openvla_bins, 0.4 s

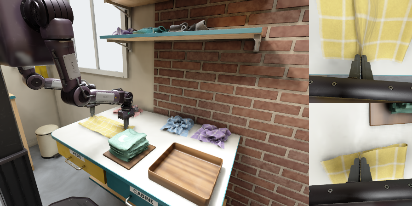R -188 161 1044, -5 96 26, -55 19 -81, 2. L -487 93 1234, -5 96 26, -56 19 -81, 2. Base. Camera 530, 1 -95 -32

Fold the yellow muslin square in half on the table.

141 127 148 125 128 129 0 141 127 148 126 128 129 0 128 128 128
